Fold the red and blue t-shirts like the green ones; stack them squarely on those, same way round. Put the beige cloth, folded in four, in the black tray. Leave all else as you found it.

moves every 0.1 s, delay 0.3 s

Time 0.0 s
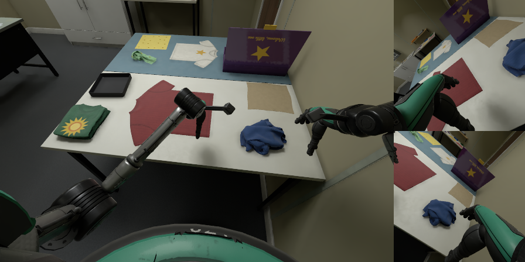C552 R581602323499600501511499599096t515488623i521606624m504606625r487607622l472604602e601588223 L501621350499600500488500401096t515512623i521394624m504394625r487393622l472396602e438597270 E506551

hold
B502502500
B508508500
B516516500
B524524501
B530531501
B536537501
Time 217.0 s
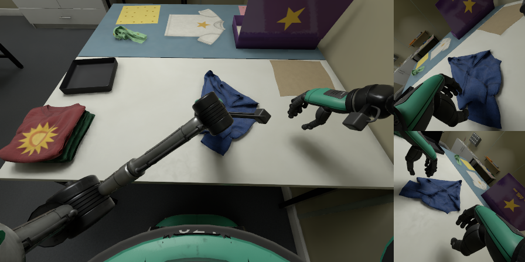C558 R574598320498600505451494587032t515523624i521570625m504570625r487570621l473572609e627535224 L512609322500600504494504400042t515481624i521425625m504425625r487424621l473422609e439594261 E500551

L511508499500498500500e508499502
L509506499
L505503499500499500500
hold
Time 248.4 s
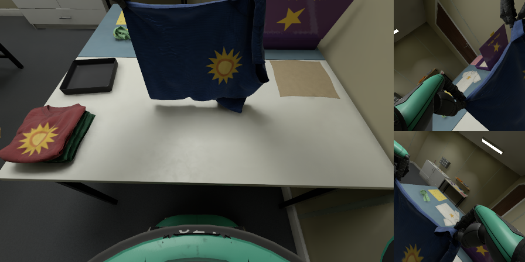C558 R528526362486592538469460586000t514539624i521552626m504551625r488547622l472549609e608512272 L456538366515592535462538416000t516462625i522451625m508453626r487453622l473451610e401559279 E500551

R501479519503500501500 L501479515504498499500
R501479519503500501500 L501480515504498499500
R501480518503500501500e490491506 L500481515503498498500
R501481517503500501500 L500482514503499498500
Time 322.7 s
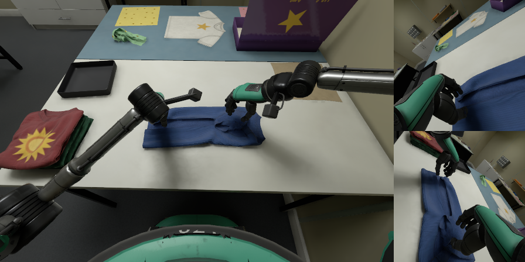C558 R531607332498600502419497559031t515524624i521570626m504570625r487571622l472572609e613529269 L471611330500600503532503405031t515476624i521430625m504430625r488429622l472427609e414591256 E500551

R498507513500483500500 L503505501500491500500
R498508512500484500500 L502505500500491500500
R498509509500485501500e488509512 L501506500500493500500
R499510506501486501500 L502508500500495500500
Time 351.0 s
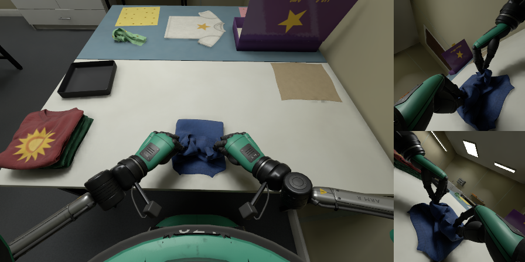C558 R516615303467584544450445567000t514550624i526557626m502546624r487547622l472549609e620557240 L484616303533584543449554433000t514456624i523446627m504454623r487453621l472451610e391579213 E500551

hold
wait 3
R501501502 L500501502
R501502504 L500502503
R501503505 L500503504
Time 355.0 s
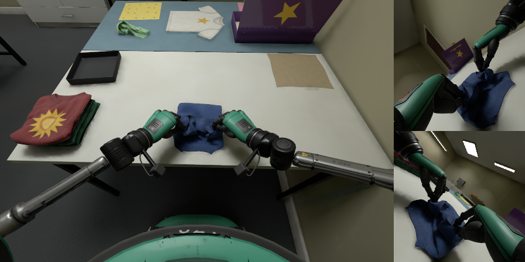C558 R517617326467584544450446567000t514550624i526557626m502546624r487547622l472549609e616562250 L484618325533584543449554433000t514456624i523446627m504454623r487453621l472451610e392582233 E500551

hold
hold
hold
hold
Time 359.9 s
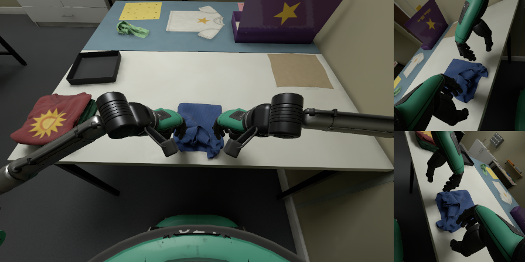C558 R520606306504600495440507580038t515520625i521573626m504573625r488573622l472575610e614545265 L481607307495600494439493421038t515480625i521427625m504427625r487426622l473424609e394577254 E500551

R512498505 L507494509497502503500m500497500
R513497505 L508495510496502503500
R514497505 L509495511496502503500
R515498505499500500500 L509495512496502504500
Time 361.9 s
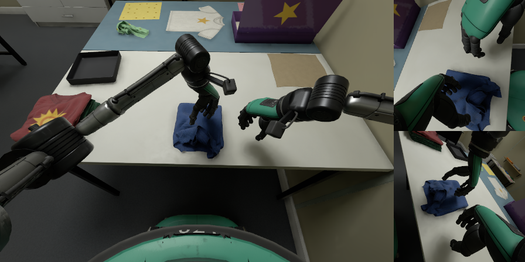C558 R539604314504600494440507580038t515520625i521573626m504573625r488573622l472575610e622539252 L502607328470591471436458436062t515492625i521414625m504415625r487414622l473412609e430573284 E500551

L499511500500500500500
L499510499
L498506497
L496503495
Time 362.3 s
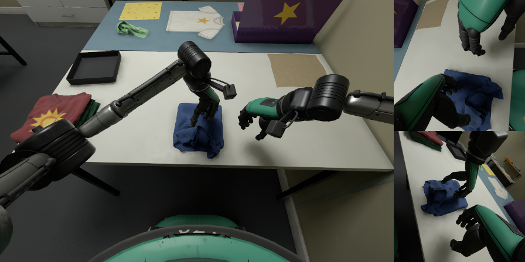C558 R539603314504600494440507580038t515520625i521573626m504573625r488573622l472575610e622539252 L502611328470591470436458436062t515492625i521414625m504415625r487414622l473412609e431574284 E500551

L494501493
L493500492
L492500491
L491501491e488500497
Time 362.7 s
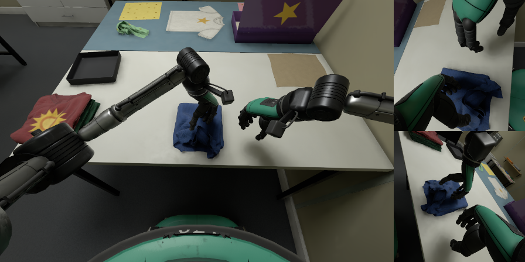C558 R539603314504600494440507580038t515520625i521573626m504573625r488573622l472575610e622539252 L500614326470591470436458436062t515492625i521414625m504415625r487414622l473412609e429576282 E500551

L491501491
L491500490
L490501489
L489502489
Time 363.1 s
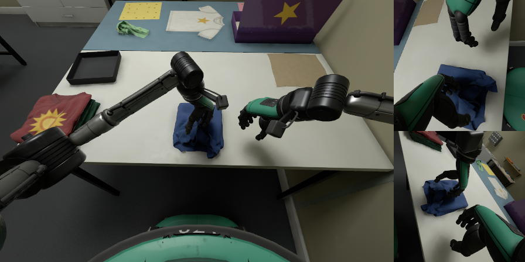C558 R539603314504600494440507580038t515520625i521573626m504573625r488573622l472575610e622539252 L497614323470591471436458436062t515492625i521414625m504415625r487414622l473412609e424576280 E500551

L489502488500500499500
L488502488501500499500
L487502488501500499500
L487502487501500499500
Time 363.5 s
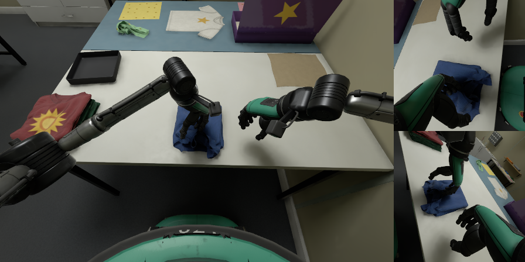C558 R539603314504600494440507580038t515520625i521573626m504573625r488573622l472575610e622539252 L494615319470591471436458436062t515492625i521414625m504415625r487414622l473412609e420577278 E500551

L487503487501500499500
L487503487501500499500
L487503487501500499500
L487503486501500498500
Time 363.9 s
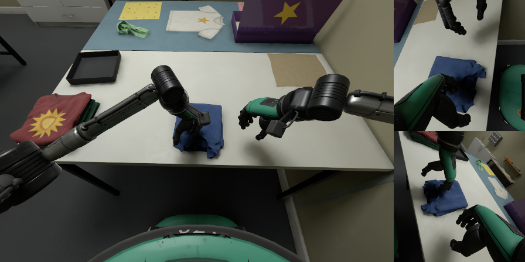C558 R539603314504600494440507580038t515520625i521573626m504573625r488573622l472575610e622539251 L489616314472592472435460435062t515492625i521414625m504415625r487414622l473412609e414578274 E500551

L486504485502500498500
L486504484502500498500
L486505484502500498500
L487504485502500498500
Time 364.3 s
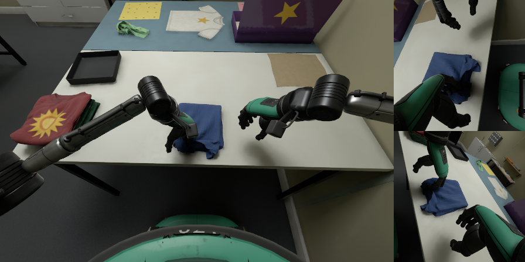C558 R539603314504600494440507580038t515520625i521573626m504573625r488573622l472575610e622539251 L483617308474593474434464434062t515492625i521414625m504415625r487414622l473412609e405578266 E500551

L488503488502500498500
L489502490502500498500
L491500493502500498500
L492497495502499498500
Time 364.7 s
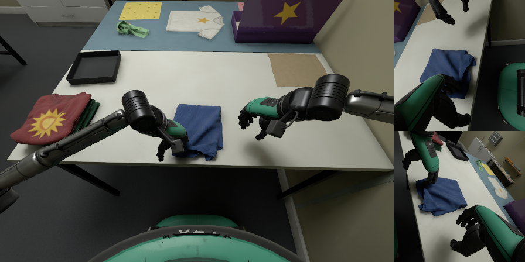C558 R539603314504600494440507580038t515520625i521573626m504573625r488573622l472575610e622539252 L477619302477595478433468433062t515492625i521414625m504415625r487414622l473412609e397577259 E500551

L493493497502498498500
L493490498502498498500
L494488498502499497500
L495487498502499497500
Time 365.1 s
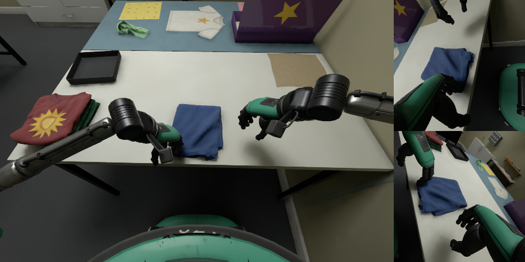C558 R539603314504600494440507580038t515520625i521573626m504573625r488573622l472575610e622539252 L474618300480596480433472431062t515492625i521414625m504415625r487414622l473412609e392574255 E500551

L496486498502498498500
L497486499502498498500
L497487500
L497488500501499499500
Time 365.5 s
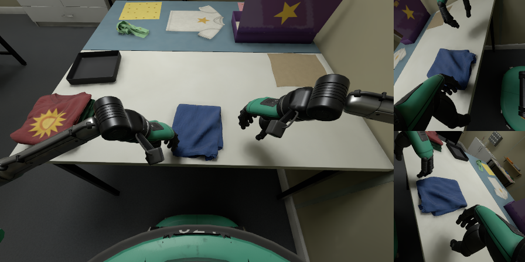C558 R539603314504600494440507580038t515520625i521573626m504573625r488573622l472575610e622539252 L472614299484597483433476430062t515492625i521414625m504415625r487414622l473412609e389572253 E500551

hold
L500497499
hold
hold
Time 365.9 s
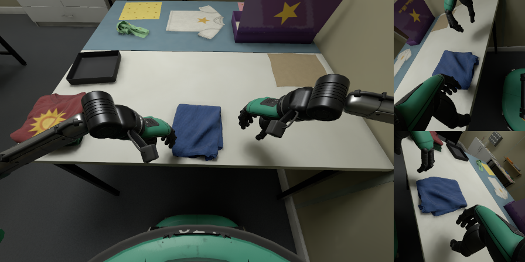C558 R539603314504600494440507580038t515520625i521573626m504573625r488573622l472575610e622539252 L471608299486598484434479428062t515492625i521414625m504415625r487414622l473412609e387569252 E500551

hold
R495500498501500500500t500506500i500495500m500495500r500495500l500496500e499499503 L501500502501500499500t500494500i500506500m500506500r500506500l500505500
R489500495501500501500e498498506 L503500504502499498500t500489500i500511500m500511500r500511500l500511500
R484501494502500501500t500502500i500499500m500499500l500495500 L505500505503499498500t500488500i500512500m500512500r500512500l500511500
R483501493502500501500t501508498i500496499m500498499 L506500505504499497500t500489500i500512500m500512500r500512500l500510500
R482502492502500502500t500501500i500498500m500498500 L506501506504499497500t500491500i500505500m500505500r500505500l500504500
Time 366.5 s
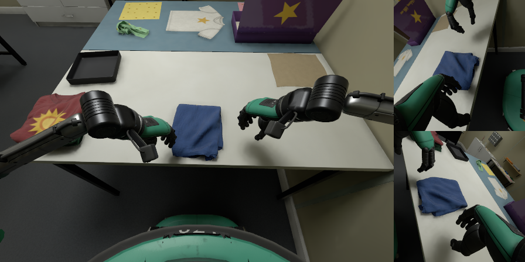C558 R537603313504600495440506580033t515523625i521571626m504571626r488571622l472573610e622538252 L472609300487598485434480428056t515489625i521417625m504418625r487417622l473416610e387570252 E500551

R481503492502500502500t500505499i500496500m500498500 L506502506504498497500t500497500i500505500m500505500r500505500l500504500
R480505493503500502500t500508498i500495499m500497499 L507503505504498496500i500501500m500501500l500503500
R480506492503500502500t500498500i500501500m500499500 L507504505505498496500t500495498i500505499m500503499
R481506492503500502500t500496501m500501500 L506505505505498496500t500498500i500502500m500501500
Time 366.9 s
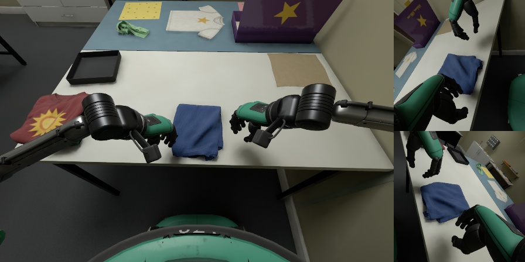C558 R529604310502600498440503580024t515528624i521567625m504568625r488568622l472570610e620540256 L474609303491599490435487425030t515475625i521430625m504430625r487430622l472427610e388571252 E500551

R482507493503500502500m500501501 L506505505505498496500t500495499i500502500m500502500
R484509494503500503500 L505506504505498496500t501491498i499504499m500503499
R485510494503500503500 L505507504505498496500t500501500i500499500m499500500
R487510494503500502500 L504508503505498496500m500499500
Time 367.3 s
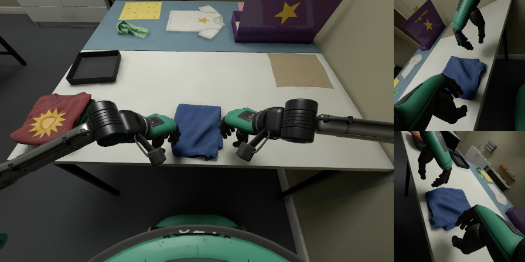C558 R522607308499600501440498580024t515528624i521567625m504567625r488568622l472570610e618543259 L477611304496600496436494423025t515473624i521433625m504433625r487432622l472430610e388572250 E500551

R488510495503500502500 L503508503505499496500
R490511496 L502508501504499496500
R492511497501500501500 L502508501504499497500
R494513498 L502509501
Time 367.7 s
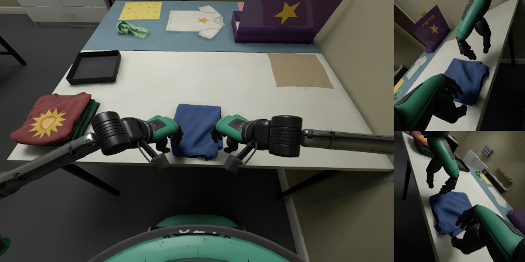C558 R517611305496600506441493580026t515527624i521567625m504567626r488568622l472570610e615548262 L479614306502600503438503421024t515472624i521433625m504433625r487432622l472430610e388574247 E500551

R496514498 L502510500
R497513499 L501510500
R497511499 L501509500
L500506501
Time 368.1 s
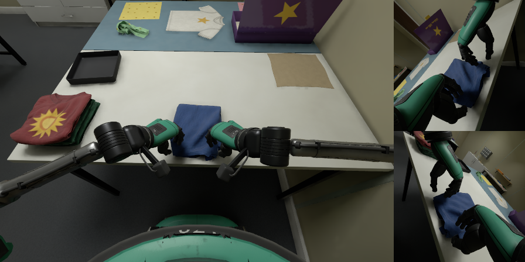C558 R513616304495600507441491580026t515527624i521567625m504567626r488568622l472570610e613553263 L480618307505600507439509421026t515473624i521433625m504433625r487432622l472430610e388575244 E500551

R499502500 L500502500
R500500500
hold
hold
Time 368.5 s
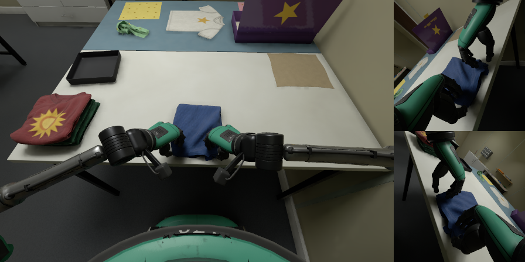C558 R512619304495600507441491580026t515527624i521567625m504567626r488568622l472570610e612555264 L480620307505600507439509421026t515473624i521433625m504433625r487432622l472430610e388576243 E500551

R500502500 L500501500
R500504500 L500504500
R499506500 L500506500
R499506501 L500507500
R499506501 L500507500
R500506501 L500507500
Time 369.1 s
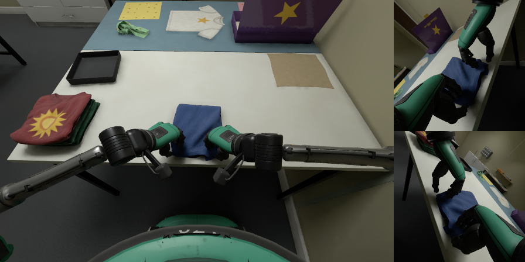C558 R512620304495600507441491580026t515527624i521567625m504567626r488568622l472570610e611555264 L480621307505600507439509421026t515473624i521433625m504433625r487432622l472430610e388576243 E500551

R500506500e498500502 L500506500
R500505500 L500505500
R500503501
hold
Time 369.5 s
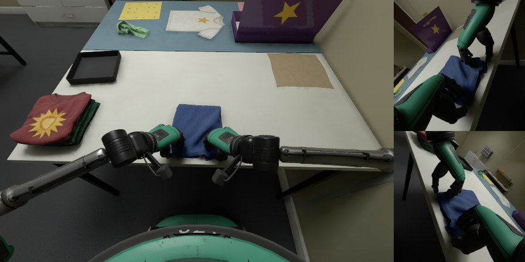C558 R512623305495600507441491580026t515527624i521567625m504567626r488568622l472570610e611556264 L480624307505600507439509421026t515473624i521433625m504433625r487432622l472430610e389576243 E500551

hold
Rm500501500 Li499500500
hold
Li499500501
Lm500499501
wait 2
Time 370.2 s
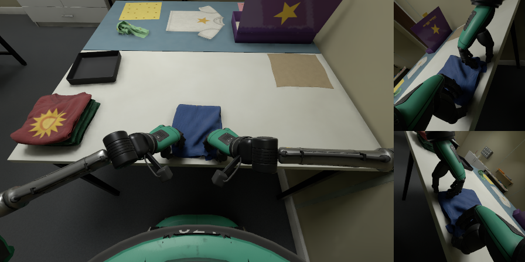C558 R512624305495600507441491580026t515527624i521567625m504567625r488568622l472570610e611556265 L480625307506600507439509421026t515474624i520433626m504432626r487432622l472430610e389577242 E500551

Li501500500
Rt500504500i500496500m500497500r500496500l500496500 Lt500497501i501506500m500504500r500504500l500504500
Rt500505500i500495500m500495500r500495500l500495500 Li500507500m500506500r500505500l500505500
Rt500505500i500495500r500495500l500494499 Lt500496500i500507499r500505500l500505500
Rt500504500i500495500m500495500r500495500l500494499 Lt500494499i500508499m500506499r500505500l500506500
Rt500504500i500495500m500495500r500495500l500494500 Lt500494499i500508499m500506499r500505500l500506500
Rt500504500i500495500m500495500r500495500 Lm500505500r500505500l500506500
Rt500504500i500494500m500495500r500495500l500495500 Lt500497500i500507499m500504500r500505500l500506500
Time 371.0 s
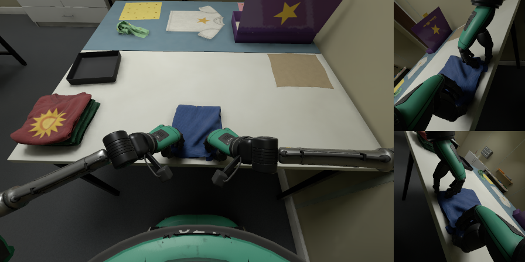C558 R512624305495600507441491580017t515531624i521563625m504563625r488564622l472565609e611556264 L480625307506600508439509421018t515471625i521438626m504437626r487437622l472434610e389577242 E500551

Rt500505500i500494500m500495500r500495500l500494500 Lt500497500i500506499m500504500r500505500l500506500
Rt500505500i500493500m500495500r500495500l501494500 Lt500497500i500505500m500505500r500506500l500506500
Rt500506500i500492499m500495500r500495500l501495500 Lt500496500i500505500m500505500r500506500l501506499
Rt500507500i500491498m500494500r500495500l501495500 Lt500496500i500506499m500505500r500506500l501506499
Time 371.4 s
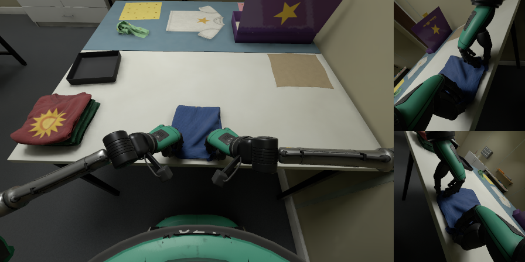C558 R512624305495600507441491580007t515535625i521558626m504557625r488557622l472557609e611556265 L480625307505600507439509421005t515465624i521446625m504444625r487444622l472443610e389577242 E500551

R500502499t500508499i500493498m500494500r500494500l500496500 Lt500495500i500506498m500505500r500505500
Rt500505499i499496499m500494500 Lt500493500m500505500
Rt501515495i498491497m501496498 Lt500495499i499504499m500501499
Rt503527490i498485494m501493496 Lt501482494i498511496m500505497
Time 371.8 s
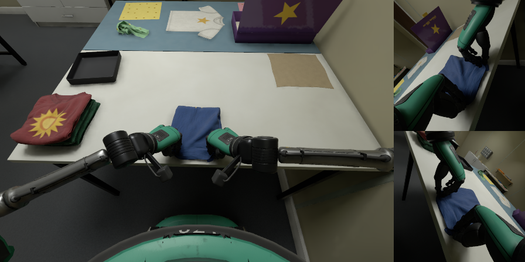C558 R512624305495600507441491580001t515537626i522554627m504553626r488552622l473551609e611556265 L480625307505600507439509421000t515464625i522448626m504449626r487450622l472449609e389577242 E500551

Rt504538483i498479491m501491494 Lt503471487i497517493m501508495
Rt504537482 Lt504466483i497520491m501510495
Ri497479490 Lt504466483m501510495
Lt505473486
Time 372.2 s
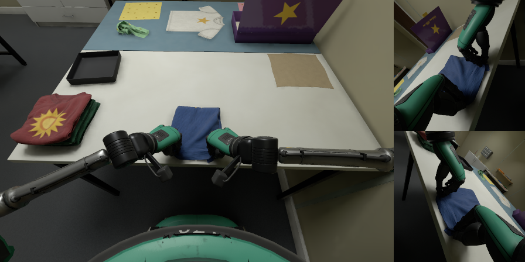C558 R512624305495600507441491580000t515538626i521552626m504551626r488547622l472549609e611556265 L480625307505600507439509421000t515463625i521449626m504451626r487453622l473451609e389577242 E500551

Lt506475487
hold
Lt506475487
hold
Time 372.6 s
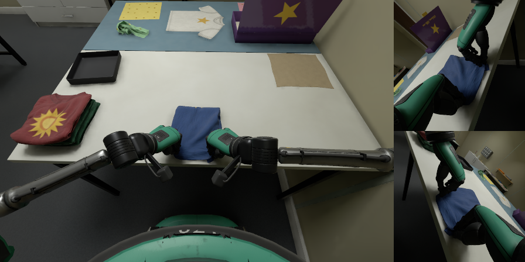C558 R512624305495600507441491580000t514540625i521553626m503550626r488547622l472549609e611556265 L480625307505600507439509421000t513454622i522454624m502453625r487453622l473451609e389577242 E500551

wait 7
R501497502 L501496502
R502492504 L501491504
R503487507499500499500 L502486506499500500500
R503484509 L502483507
R503482511 L502482509499500501500
R504481511 L502481511
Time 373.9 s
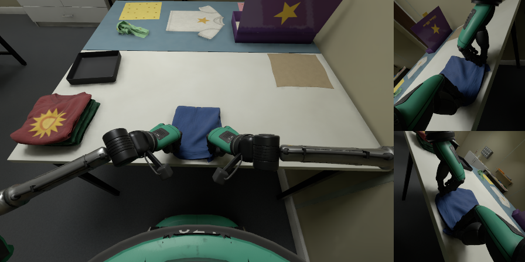C558 R512622306495600507441491580000t514541625i522553626m503550626r488547622l472549609e611556264 L480623308505600507439508421000t513454622i522454624m502453625r487453622l473451609e389577243 E500551

R504481513499500499500 L502481512499500501500
R503481514 L503481513
R502482515498500499500 L502482514499500501500t502505502i499496501m502496501r500496500l500496500
R502483516 L502484515499500501500
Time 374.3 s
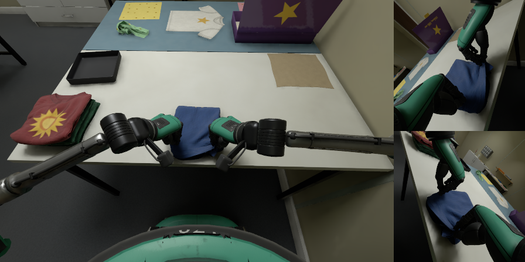C558 R514615310496600506441493580000t514541625i522553626m503550626r488547622l472549609e612552265 L481616312504600506439507421000t513454622i522454624m502453625r487453622l473451609e390576247 E500551

R502485516499500499500 L502485516
R502487515e498490507 L502487515499500501500t503485494i499509496m500503498
R502489514499500499500 L501489513t502489495i499508497m500503498e505496514
R501491511 L501492510t501498499i500503499m500500499
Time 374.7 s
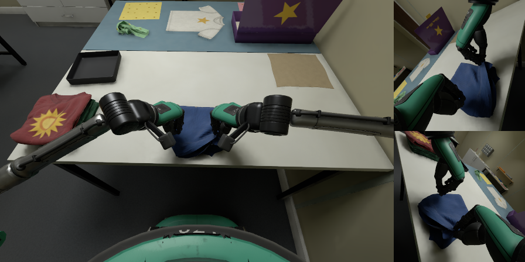C558 R515608316497600504441495580000t514541625i522553626m503550626r488547622l472549609e612548267 L482609318503600504439505421000t514456624i521449626m504450625r487450622l473448609e393576253 E500551

R500495506 L500495506t501502500i500501500m500499500
Lt501501500
L500499500
hold
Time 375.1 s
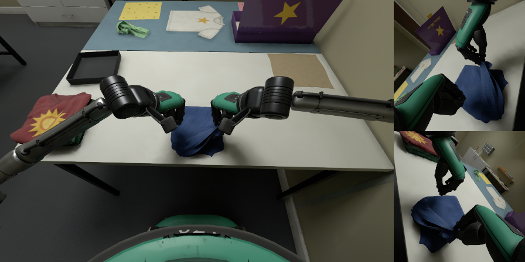C558 R516604321498600503440497580000t514541625i522553626m503550626r488547622l472549609e611544270 L483605322502600503439504421000t514455623i522449626m504450625r487449622l473448609e395575259 E500551

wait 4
L501500495t500500499
L501501490501500499500t500505500i501496500m499495501r500495500l499495501
L501501486502500498500t500516501i502486501m499489501r500489500l499490501
L501501485502500498500t500523502i502478501m499480501r500478501l499480501
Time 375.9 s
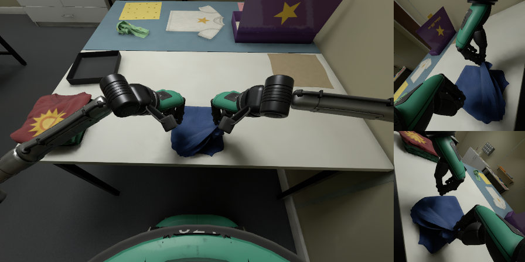C558 R516604321498600503440497580000t514541625i522553626m503550626r488547622l472549609e611544270 L483605323502600503439504421000t514456623i522449626m504450625r487449622l473448609e395575259 E500551

L501502485502500498500t500520501i500481500m501484500r501484500l500485500
L502504485502500498500t501511500i498489499m501487500r501492499
L502505485503500498500r500495499l501494499
L502506486503500498500
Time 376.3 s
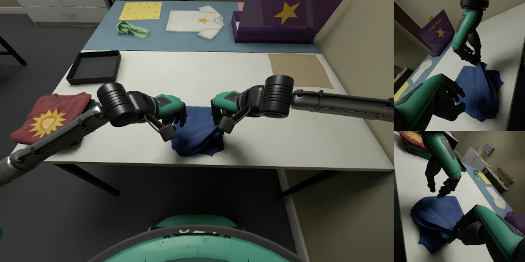C558 R516604321498600503440497580000t514541625i522553626m503550626r488547622l472549609e611544270 L483605318504600505439507421017t514470624i524437627m503439626r487438622l471437610e393575256 E500551

L501507489503500498500i499500500
L501508492503500498500
L501512493502500498500t501499501
L501516494502500498500
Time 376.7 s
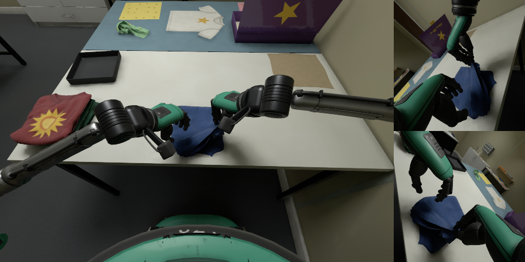C558 R516604321498600503440497580000t514541625i522553626m503550626r488547622l472549609e611544270 L484607312507599509439511421040t514481624i522426626m503426626r488427622l472425609e391576250 E500551

L501519496m501501499
L501518498501500499500
L501517499
L500515500
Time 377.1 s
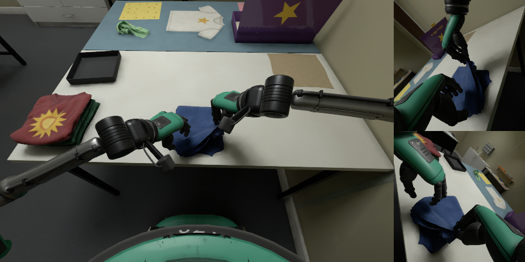C558 R516604321498600503440497580000t514541625i522553626m503550626r488547622l472549609e611544270 L485612310510599512440516422039t515480625i521426626m503426626r487425622l472424609e389576246 E500551

L500514500
L501511500
L500511500
L500509501
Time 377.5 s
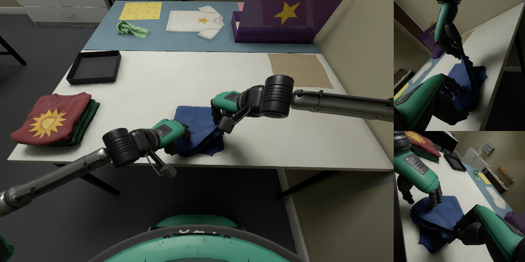C558 R516604321498600503440497580000t514541625i522553626m503550626r488547622l472549609e611544270 L485619309511599513440517422038t515480625i521426626m504427625r487425622l472424609e390578243 E500551

hold
hold
L500500500
hold
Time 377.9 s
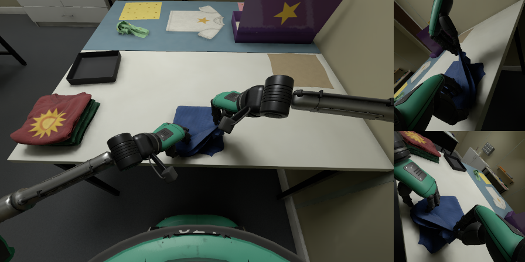C558 R516604321498600503440497580000t514541625i522553626m503550626r488547622l472549609e611544270 L485623309511599513440517422038t515480625i521426626m504427625r487425622l472424609e391579242 E500551

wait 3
Li500501499
hold
Lt500497500i500504500m500501501r500502500l500503500
Lt500494499m500504500r500505500l500505500
Li500504500m500505500l500505500
Lt500495500i500506500m500505500r500505500l500505500
Li500506500m500505500r500505500l500505500
Lt500497500i500505500m500505500r500505500l500505500
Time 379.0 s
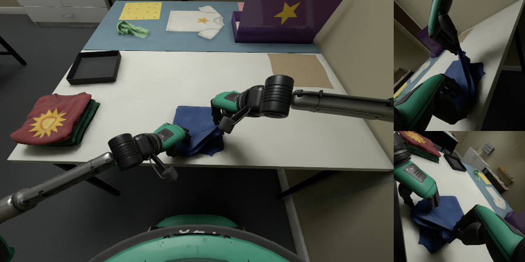C558 R516604321498600503440497580000t514541625i522553626m503550626r488547622l472549609e611544270 L485624309511599513440517422030t515475624i521430626m504430625r487429622l472428609e391579242 E500551

Lt500496500i500506500m500505500r500505500l500505500
Lt500495500i500506500m500505500r500505500l500505500
Li500507500m500505500r500505500l500505500
Lt499495500i499507499m500506500r500505500l500505500
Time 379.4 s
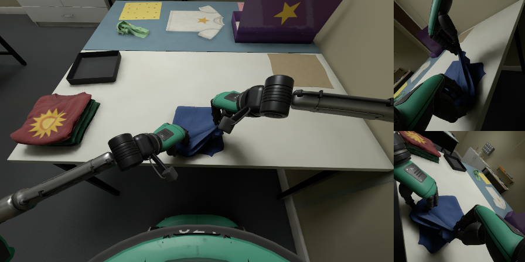C558 R516604321498600503440497580000t514541625i522553626m503550626r488547622l472549609e611544270 L485624309511599513440517422022t515472624i521435626m504435625r487434622l472434609e391579242 E500551

Lt499495500i499508499m500506500r500506500l501505500
Rt505534483 Lt500495499i500508499m500506499r500506500l501505500
Lt500494499i500507499m500506499r500506500l500505500
Lt500493500i500508499m500506500r500506500l500505500
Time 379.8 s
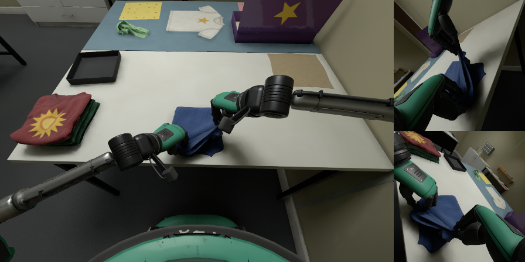C558 R516604321498600503440497580000t514541625i522553626m503550626r488547622l472549609e611544270 L485624309511599513440517422010t515467625i521442626m504442626r487441622l472441609e391579242 E500551

Li499503499m500506500r500506500l500505500
Lt500498499i499503499m500507499r500506499l500505500
Lt500496498i500504498r500505499l500504500
Lt502481494i500511496m500506497
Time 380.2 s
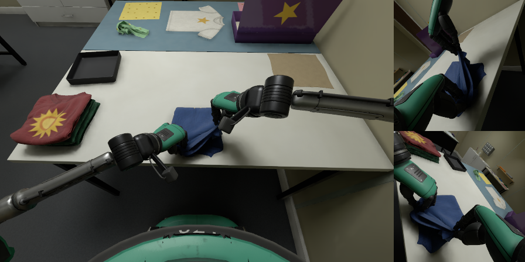C558 R516604321498600503440497580000t514541625i522553626m503550626r488547622l472549609e611544270 L485623309511598513440517422006t515466626i521445627m504446627r487448622l472447609e391579242 E500551

Lt503468489i499516494m500507496
Lt505459483i498520491m501509494
Lm501510494
Li496520491
